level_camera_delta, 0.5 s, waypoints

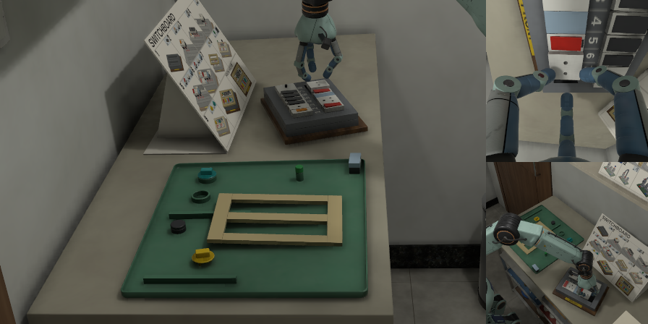R 110 679 1808, -3 99 14, -95 -8 31, 35, tips 0 -25 147, 23 13 146, -22 12 146. Base. Camera 770, -4 45 89, 100 9 0

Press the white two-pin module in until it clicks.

R500507502500500500486t500505500i495497500m504497500 B500500500
